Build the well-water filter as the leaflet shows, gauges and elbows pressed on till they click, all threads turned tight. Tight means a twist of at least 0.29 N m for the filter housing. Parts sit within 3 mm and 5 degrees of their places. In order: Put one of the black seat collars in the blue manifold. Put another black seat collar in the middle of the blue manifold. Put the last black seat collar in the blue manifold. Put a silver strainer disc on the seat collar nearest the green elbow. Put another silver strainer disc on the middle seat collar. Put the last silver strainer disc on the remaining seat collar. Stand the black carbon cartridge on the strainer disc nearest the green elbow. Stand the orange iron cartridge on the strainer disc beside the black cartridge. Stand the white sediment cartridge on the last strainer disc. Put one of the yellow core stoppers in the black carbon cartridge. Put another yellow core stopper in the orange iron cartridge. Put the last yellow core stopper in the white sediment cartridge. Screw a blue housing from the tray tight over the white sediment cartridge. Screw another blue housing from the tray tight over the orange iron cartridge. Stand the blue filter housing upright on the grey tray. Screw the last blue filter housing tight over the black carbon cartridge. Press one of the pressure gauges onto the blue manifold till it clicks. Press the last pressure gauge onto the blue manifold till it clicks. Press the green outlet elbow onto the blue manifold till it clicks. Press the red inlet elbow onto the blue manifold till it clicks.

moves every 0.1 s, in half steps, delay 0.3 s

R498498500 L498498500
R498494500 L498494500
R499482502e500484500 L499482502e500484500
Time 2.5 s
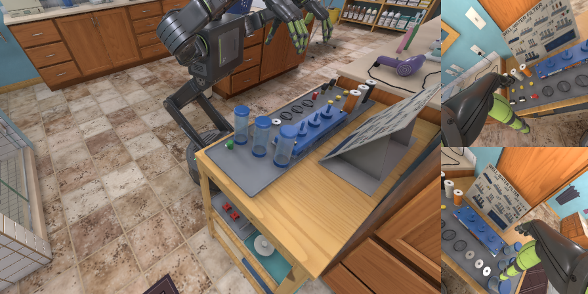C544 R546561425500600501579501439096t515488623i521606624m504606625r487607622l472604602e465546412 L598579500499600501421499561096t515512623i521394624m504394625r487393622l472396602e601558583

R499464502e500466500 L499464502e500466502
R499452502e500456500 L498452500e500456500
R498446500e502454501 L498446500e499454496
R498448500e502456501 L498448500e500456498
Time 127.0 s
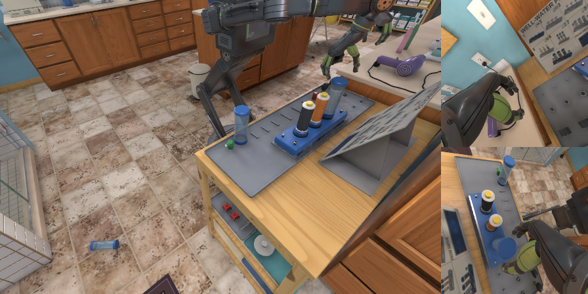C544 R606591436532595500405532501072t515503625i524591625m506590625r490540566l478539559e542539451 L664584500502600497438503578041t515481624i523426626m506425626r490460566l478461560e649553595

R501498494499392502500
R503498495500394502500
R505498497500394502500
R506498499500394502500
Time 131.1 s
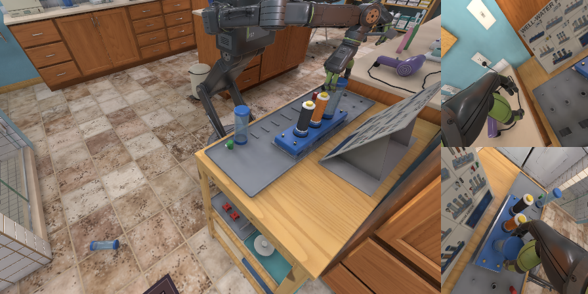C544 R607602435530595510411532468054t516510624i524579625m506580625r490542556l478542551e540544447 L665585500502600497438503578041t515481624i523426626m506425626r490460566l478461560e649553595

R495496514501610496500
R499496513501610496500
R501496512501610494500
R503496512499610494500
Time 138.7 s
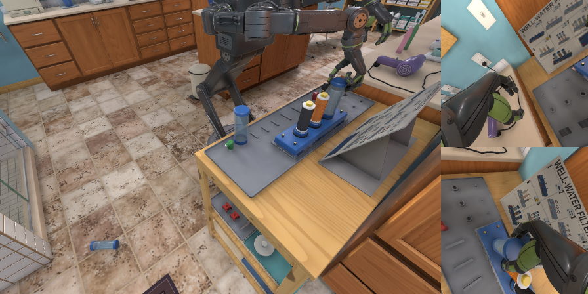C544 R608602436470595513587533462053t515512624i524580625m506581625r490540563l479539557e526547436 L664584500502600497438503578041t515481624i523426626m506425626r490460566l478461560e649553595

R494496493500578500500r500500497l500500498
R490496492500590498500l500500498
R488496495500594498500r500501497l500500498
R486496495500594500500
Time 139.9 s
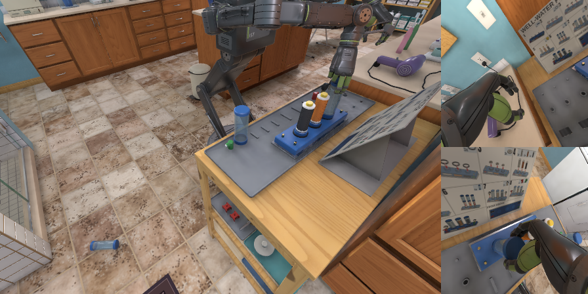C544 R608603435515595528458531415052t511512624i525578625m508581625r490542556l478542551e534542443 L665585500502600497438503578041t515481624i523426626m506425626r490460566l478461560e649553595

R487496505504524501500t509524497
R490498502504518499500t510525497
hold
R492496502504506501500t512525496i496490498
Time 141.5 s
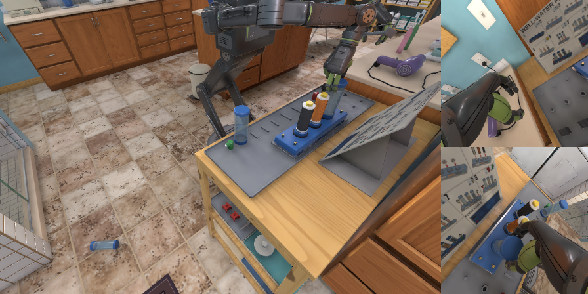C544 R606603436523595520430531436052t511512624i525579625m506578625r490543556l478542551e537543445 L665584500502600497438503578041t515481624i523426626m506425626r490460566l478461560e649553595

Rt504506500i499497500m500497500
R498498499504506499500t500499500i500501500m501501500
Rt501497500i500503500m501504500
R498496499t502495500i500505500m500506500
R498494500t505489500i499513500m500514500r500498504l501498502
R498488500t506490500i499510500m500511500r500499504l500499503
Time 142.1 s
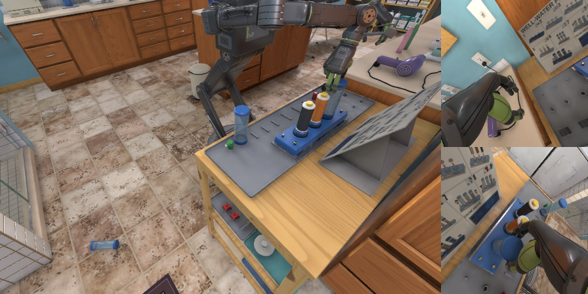C544 R606602436524595521428531438058t509508624i525581625m507581625r490543556l478542551e538543445 L665585500502600497438503578041t515481624i523426626m506425626r490460566l478461560e649553595

R497470503t504496500r500498507l500498506
R489452499500498500500
R460456479498482500500t500502500m499500500r500500503l500500503
R428472460499462502500r500500502l501500502
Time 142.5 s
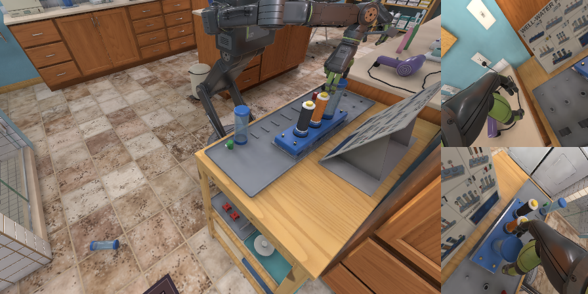C544 R606600436524595521428532438078t515499624i524592625m507592625r490541561l478540555e538542446 L665585500502600497438503578041t515481624i523426626m506425626r490460566l478461560e649553595

R411488448499452502500r500500502
R406500445499450502500t500501500
R405504447497448503500r500500501l500500501
R405504449497448503500
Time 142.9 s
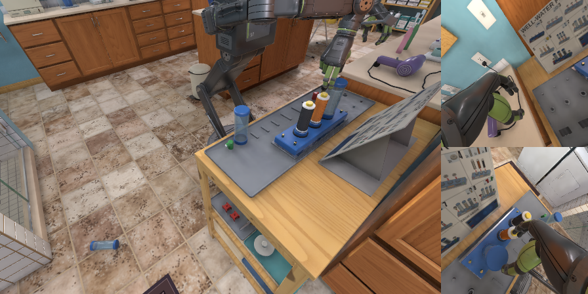C544 R593593428518595525445530422077t515500624i524592625m506592625r490540565l479539559e523536437 L665584500502600497438503578041t515481624i523426626m506425626r490460566l478461560e649553595

R405506447497448503500
R405508447497448503500
R405510447499448502500e389512492
R405512447498450500500
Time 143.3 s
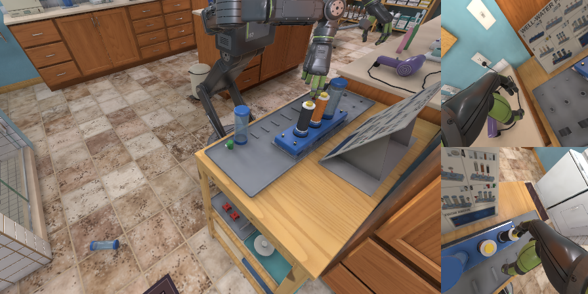C544 R572594416506596527480528406076t515501624i524592625m506592625r490540566l479539559e498537429 L665584500502600497438503578041t515481624i523426626m506425626r490460566l478461560e649553595

R405512447496450501500
R405512449496448501500
R410512452498450500500
R415510455498454499500 L498498500
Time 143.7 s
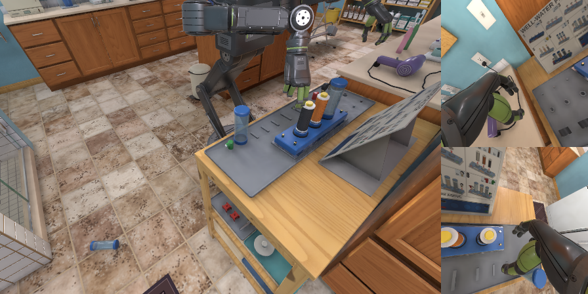C544 R551597404496597525517525405076t515501624i524592625m506592625r490540566l479539560e473542429 L664584500502600497438503578041t515481624i523426626m506425626r490460566l478461560e649553595

R433508463498464499500
R455504476498476500500
R477500489498486500500
hold
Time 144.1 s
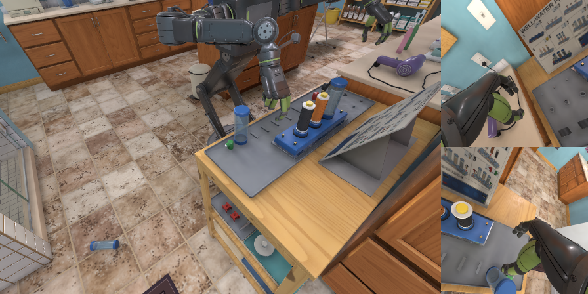C544 R533600394489597520548523415076t515501624i524592625m506592625r490540566l479539560e455548433 L664584499502600497438503578041t515481624i523426626m506425626r490460566l478461560e649553595

hold
hold
hold
hold
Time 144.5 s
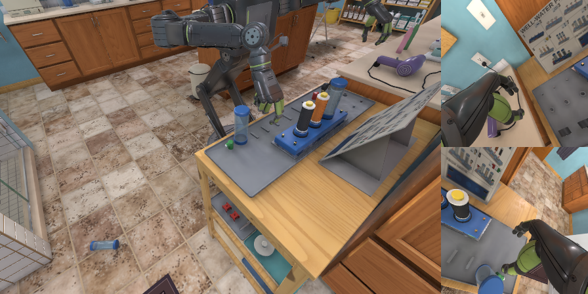C544 R530600392488597519553522418076t515501624i524592625m506592625r490540566l479539560e453549434 L664584499502600497438503578041t515481624i523426626m506425626r490460566l478461560e649553595

hold
R500498502
R503498503
hold
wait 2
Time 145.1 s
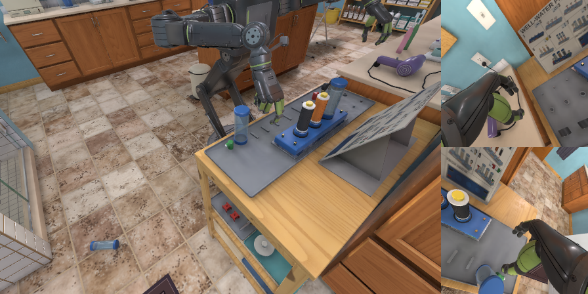C544 R530600393488597519553522418076t515501624i524592625m506592625r490540566l479539560e453549434 L664584499502600497438503578041t515481624i523426626m506425626r490460566l478461560e649553595

R482488509
R460476514
R437462522
R424454527
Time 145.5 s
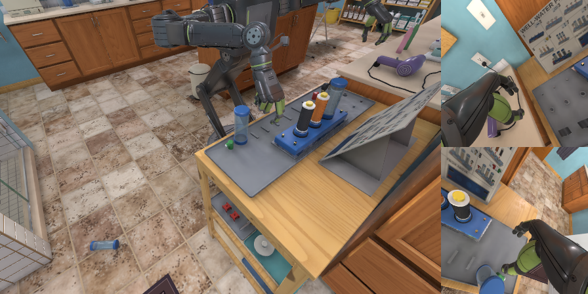C544 R529600393488597519553522418076t515501624i524592625m506592625r490540566l479539560e452549434 L664585499502600497438503578041t515481624i523426626m506425626r490460566l478461560e649553595

R420452528
R426456525
R443466520
R462476513
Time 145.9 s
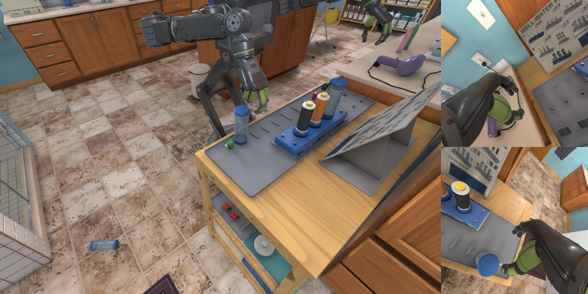C544 R514590398488598518553521418076t515501624i524592625m506592625r490540566l479539560e440552442 L664584500502600497438503578041t515481624i523426626m506425626r490460566l478461560e649553595

R482486509
hold
hold
hold
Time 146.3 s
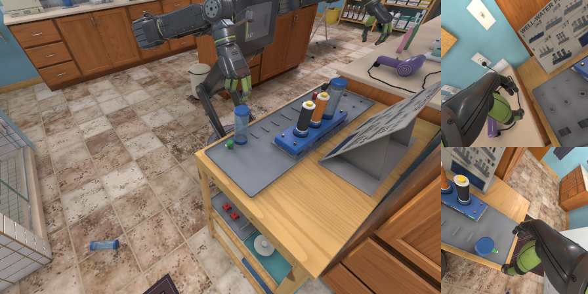C544 R505585401488598518553522418076t515501624i524592625m506592625r490540566l479539560e434554446 L664584499502600497438503578041t515481624i523426626m506425626r490460566l478461560e649553595

hold
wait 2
R509516512
R520536522
R527552533
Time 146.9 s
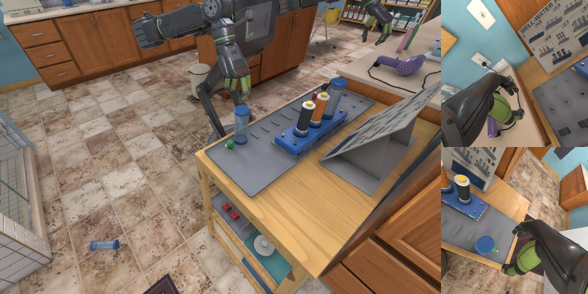C544 R505585401488598518553522418076t515501624i524592625m506592625r490540566l479539560e434554446 L664584499502600497438503578041t515481624i523426626m506425626r490460566l478461560e649553595

R531556536500500500500
R527548533
R520534524
R509516512
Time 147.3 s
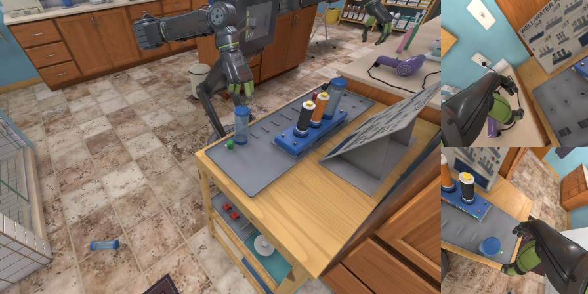C544 R510594406487597518553522418076t515501624i524592625m506592625r490540566l479539560e434555446 L664584499502600497438503578041t515481624i523426626m506425626r490460566l478461560e649553595

hold
hold
hold
hold
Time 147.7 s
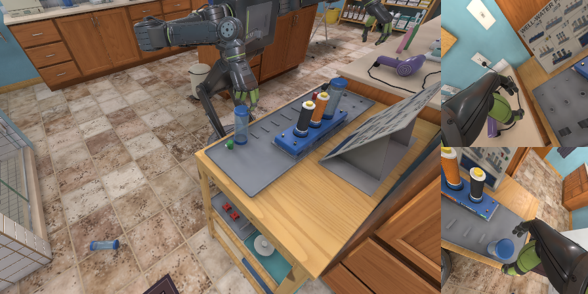C544 R513601410487597519553522418076t515501624i524592625m506592625r490540566l479539560e435556445 L664584499502600497438503578041t515481624i523426626m506425626r490460566l478461560e649553595

R499520502
R499544502502500500500
R499550502
R499544502
R499532502
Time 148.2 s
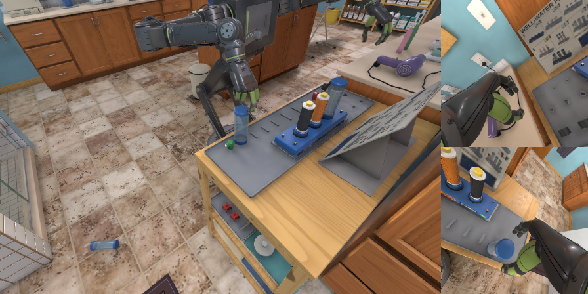C544 R513604410487597519553523418076t515501624i524592625m506592625r490540566l479539560e434557446 L664584499502600497438503578041t515481624i523426626m506425626r490460566l478461560e649553595

R499518502
R499506502
hold
hold
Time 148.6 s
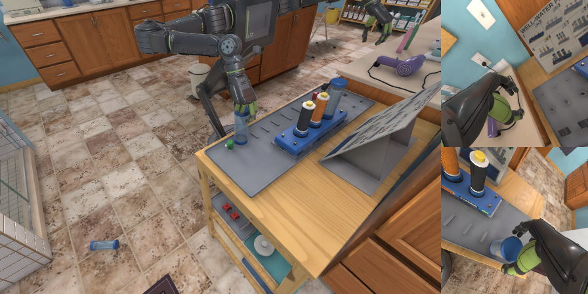C544 R513613410487597520553523419076t515501624i524592625m506592625r490540566l479539560e434558446 L664584499502600497438503578041t515481624i523426626m506425626r490460566l478461560e649553595

Rt500513500i500488500m500488500
R499498502500498498500
Rt500512500i500489500m500488500
R499498502500502500500t500501500i500499500m500499500
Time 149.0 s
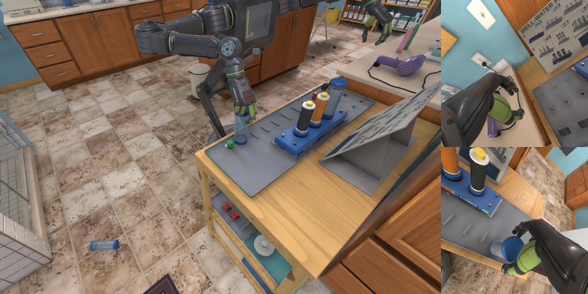C544 R513613410488597519553523419062t515508624i524585626m506586625r490540566l479539560e434558446 L664584499502600497438503578041t515481624i523426626m506425626r490460566l478461560e649553595

Rt501508500i499497500m500497500r500500499l500500499
R500494502t501516498i499494499m500494498r500500497l501500497
R507478502t501520497i499491499m500491498e507488496
R517456504498496500500r500500497l501501497
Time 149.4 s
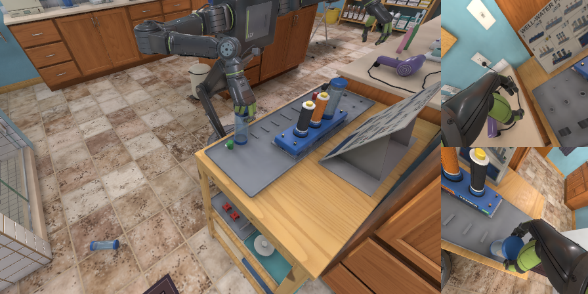C544 R513613411488597520553523418053t515513625i524581626m506581625r490540565l478539559e434558446 L664584499502600497438503578041t515481624i523426626m506425626r490460566l478461560e649553595

R539440507498492500500t501520497i499487499m500488498r500500497
R558432510500490500500l500500498
R571426511500490500500r500500497l500500498e557458463
R573426513500490500500l500500498
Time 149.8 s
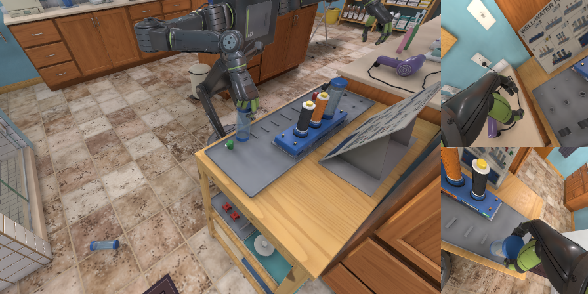C544 R517606411487597518555522420051t515514624i524581625m506581625r490540561l479540556e437555443 L664584499502600498438503578041t515481624i523426626m506425626r490460566l478461560e649552595

R572424515500488500500i499489498r500501497l500501498
R572426515500488500500
R571426513500488500500
R571426513500488500500r499501499l500501499
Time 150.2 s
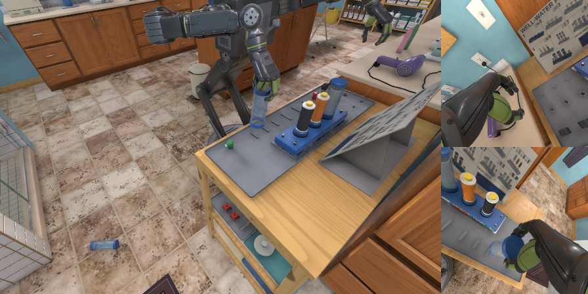C544 R534590413486597518562523425051t515514624i524580626m506580625r491541558l479540553e450546436 L664584499502600497438503578041t515481624i523426626m506425626r490460566l478461560e649553595

R571426513498488500500
R573428513498488500500e575454494
R578440516500488498500r500501499l500500499e578454499
R584456516500486498500
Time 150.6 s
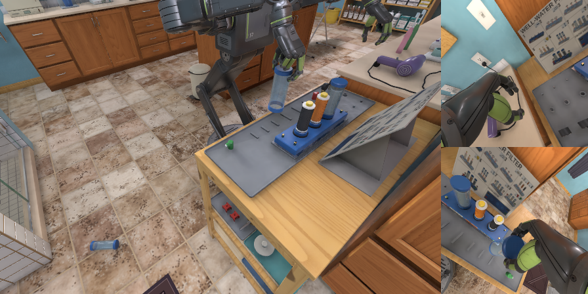C544 R550574416484597516569523431051t515514624i524580625m506580625r490542557l478542552e467536432 L664584499502600497438503578041t515481624i523426626m506425626r490460566l478461560e649553595

R593474516498486500500
R596490515498484500500
R595498516500484498500
R586498516500486498500
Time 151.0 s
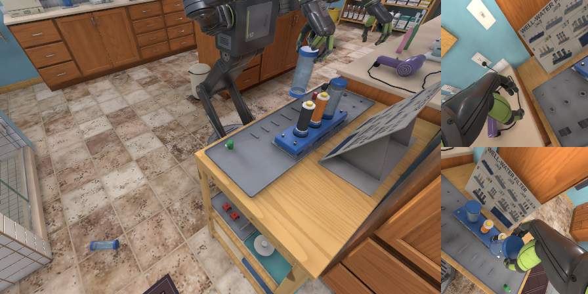C544 R569564419482597514576523439051t515514624i524580625m506580625r490543556l478542551e485528432 L664584500502600497438503578041t515481624i523426626m506425626r490460566l478461560e649553595

R563498511498490499500
R539498509498494499500
R517496504500496498500
hold
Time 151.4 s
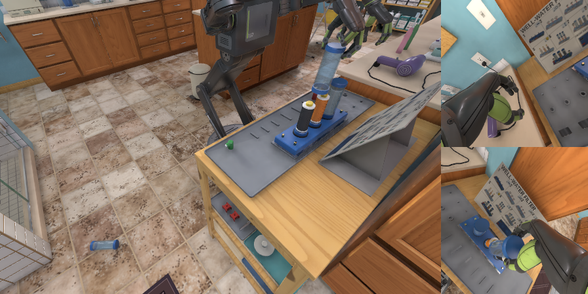C544 R588565422480597512582523447051t515514624i524580625m506580625r490543556l478542551e503528434 L665585500502600497438503578041t515481624i523426626m506425626r490460566l478461560e649553595

hold
hold
hold
hold
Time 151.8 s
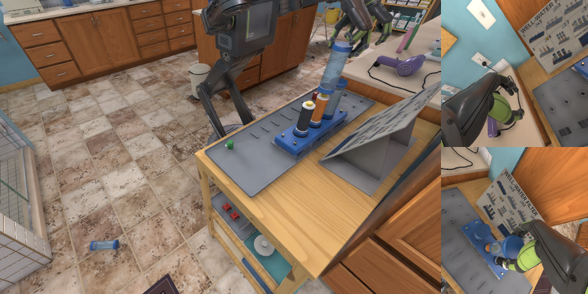C544 R591565422481597511583522449051t515514624i524580625m506580625r490543556l478542551e506528434 L664584500502600497438503578041t515481624i523426626m506425626r490460566l478461560e649553595

hold
hold
hold
R494496499
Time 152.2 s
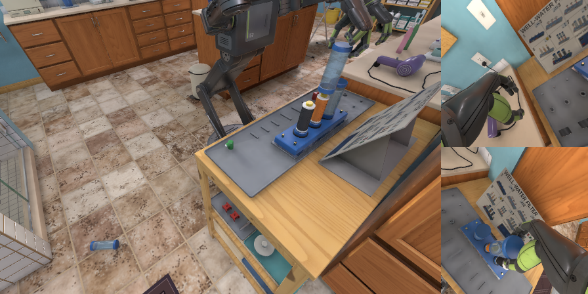C544 R591565422481597511583522448051t515514624i524580625m506580625r490543556l478542551e506528434 L665585500502600497438503578041t515481624i523426626m506425626r490460566l478461560e649553595

hold
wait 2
R491508498500500498500
R489518497499500496500
R489532497
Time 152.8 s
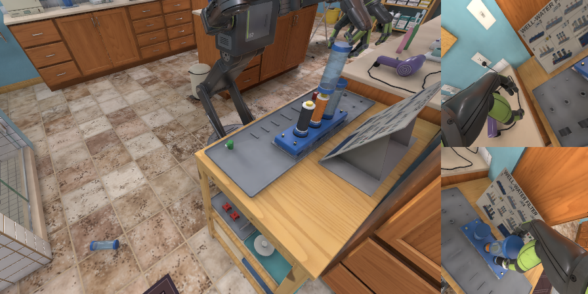C544 R591564422481597511583522448051t515514624i524580625m506580625r490543556l478542551e506528434 L665585500502600497438503578041t515481624i523426626m506425626r490460566l478461560e649553595

R494544499
R496558499e494520491
R498568500
R498578500
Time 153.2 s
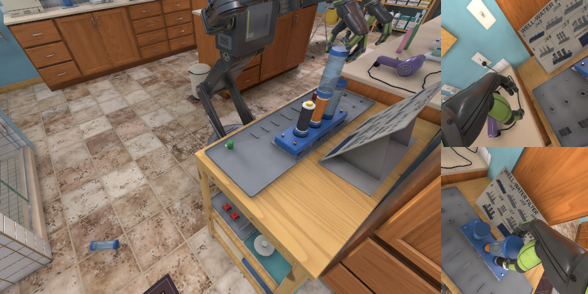C544 R589570421482598511583521448051t515514624i524580625m506580625r490543556l478542551e503531432 L664584500502600497438503578041t515481624i523426626m506425626r490460566l478461560e649553595

R498580499
R496568499
R496550501
R496532501
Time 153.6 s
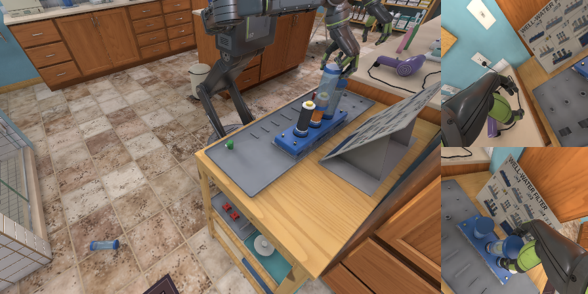C544 R590587421482598511583521448051t515514624i524580625m506580625r490543556l478542551e501538430 L665585500502600497438503578041t515481624i523426626m506425626r490460566l478461560e649553595

R496522501
R496518501
R498514500
R498508500
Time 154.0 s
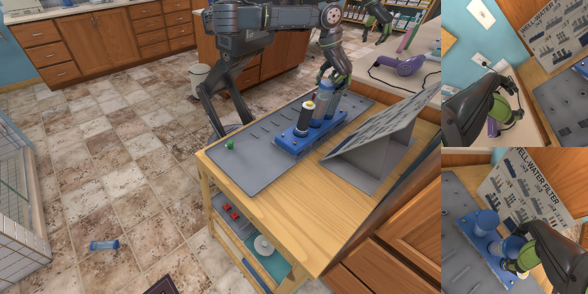C544 R589598421482598511583521448051t515514624i524580625m506580625r490543556l478542551e501542428 L665584500502600497438503578041t515481624i523426626m506425626r490460566l478461560e649553595

Rt499520497r500501500
hold
hold
R495502497500518500500
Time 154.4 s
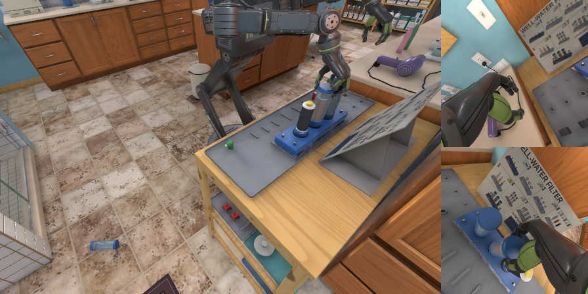C544 R590600422483598511583520448051t516514624i525580625m506580625r490543556l478542551e501543428 L665584500502600497438503578041t515481624i523426626m506425626r490460566l478461560e649553595

R495502497500540500500
R493502498500564500500
R493500498500584500500e530474513
R491500496500598498500
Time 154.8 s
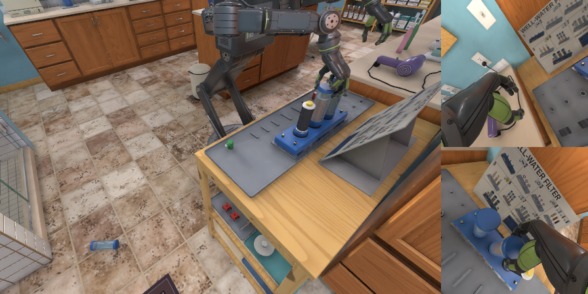C544 R590600422485598513575520437051t515514624i525579625m506579625r490543556l478542551e502542429 L665584500502600497438503578041t515481624i523426626m506425626r490460566l478461560e649553595

R491500496498608499500
R491500498498612500500
R491500498500612500500
R492500500500612498500
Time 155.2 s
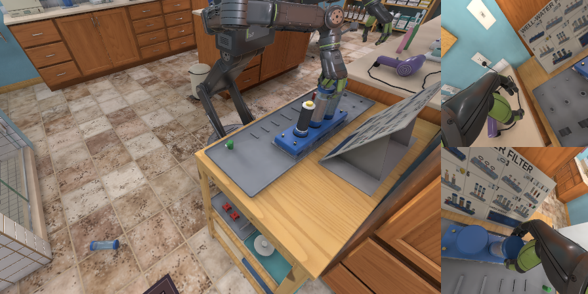C544 R590600422500598521505521402051t515513624i525579625m506579625r490543556l478542551e510537432 L665585500502600497438503578041t515481624i523426626m506425626r490460566l478461560e649553595

R492498500498612499500
R492498502500612498500e560514526
R493498504500612498500t503522496i498491499m501491498e556514527
R495498503500612498500
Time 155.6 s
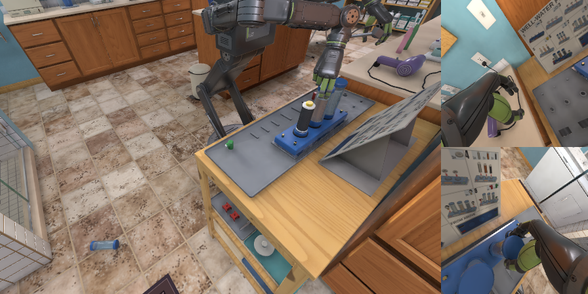C544 R589600422514598515437521425051t514512624i524578625m506579625r490543556l478542551e523539437 L665585500502600497438503578041t515481624i523426626m506425626r490460566l478461560e649553595

R495498503500610498500
R497498503500610498500
R499498502501612498500
R499498502501612496500t505523497
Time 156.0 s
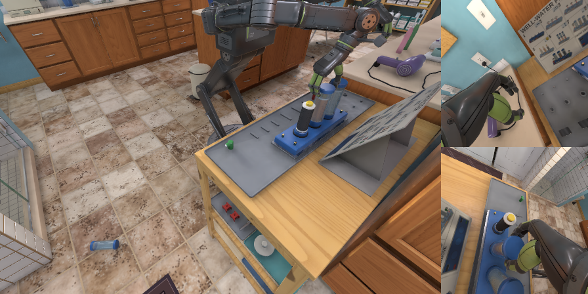C544 R589601422520598498402520508051t513513624i524578625m507579625r490543556l478542551e533543442 L665585500502600497438503578041t515481624i523426626m506425626r490460566l478461560e649553595

R499498502499612496500
R499498502499612496500
R500500500499612496500
R500500498499612494500
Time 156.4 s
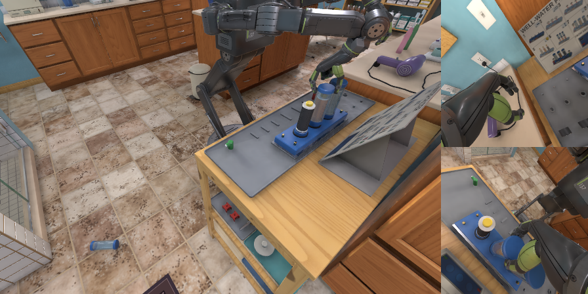C544 R590601422510598483442520579051t513513624i524579625m507579625r490543556l478542551e536548443 L665585500502600497438503578041t515481624i523426626m506425626r490460566l478461560e649553595

R500500498499612494500
R499500496499612496500t505522497m500490498
R499500496499612496500e424480469
R499502494497612497500
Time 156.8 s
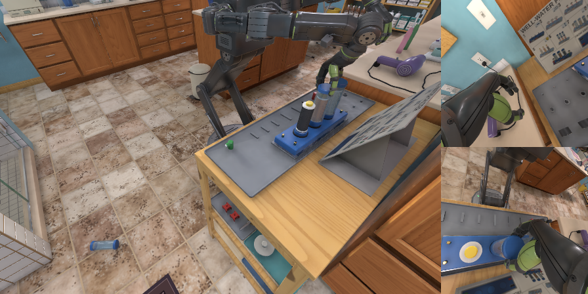C544 R590601422496598480511520597051t514513624i524579625m507580625r490543556l478542551e525548436 L665585500502600497438503578041t515481624i523426626m506425626r490460566l478461560e649553595

R497502495497610497500
R495502495497602497500
R495502495497592497500
R495502495499572496500
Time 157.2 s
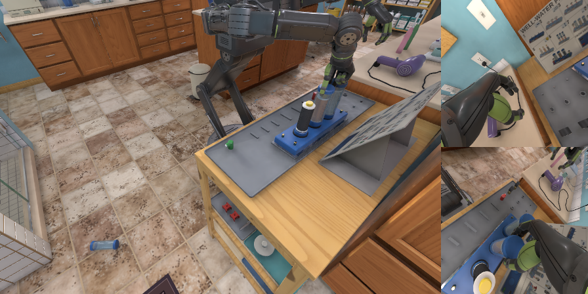C544 R590600422482598489580521556051t516514625i524580625m506580625r490543556l478542551e509543430 L665584500502600497438503578041t515481624i523426626m506425626r490460566l478461560e649553595

R495502495500550498500
R495500497498526500500
R496500499498508500500t501520496i498488498
hold
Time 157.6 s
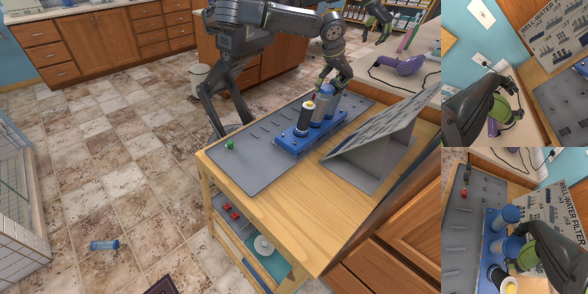C544 R590600422480598500598520503051t517514625i524581625m506580625r490543556l478542551e503536431 L665584500502600497438503578041t515481624i523426626m506425626r490460566l478461560e649553595

hold
R496502499t500515498i498491500m500492499
R496502499500502500500t500505500i499497500m500497500
Rt500499500i500501500m500501500
R495500497t500497500i500503500m500503500
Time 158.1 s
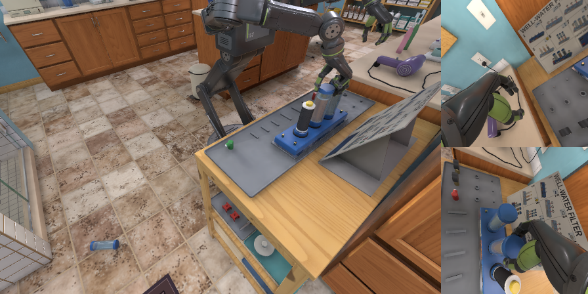C544 R590601422480598500598520501051t517514624i524581625m506580625r490543556l478542551e503535431 L665585500502600497438503578041t515481624i523426626m506425626r490460566l478461560e649553595

R496498499t500495500i500505500m500505500
R496490501t499489500i499510500m500510500r500498503l500499504
R500464502498496499500t499492500i499509500m500507500r500499503l500499503
R505444503499490496500i500503500r500498506l501498506
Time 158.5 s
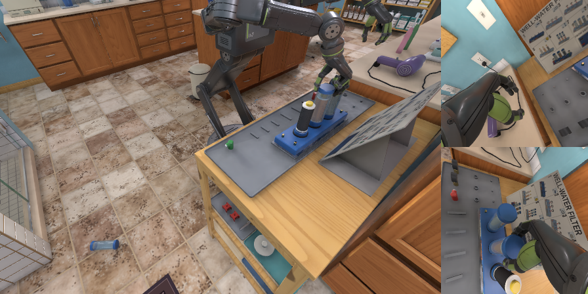C544 R590601422479598501598521500056t517512625i524584625m506583625r490543556l478542551e503535431 L665585500502600497438503578041t515481624i523426626m506425626r490460566l478461560e649553595

R503454505500478498500t499499500r500500504l501499503
R499476504500462500500i500498500r500500504l500500503
R497490505500440502500r500500502l500500502
R495496505500420502500r500500502
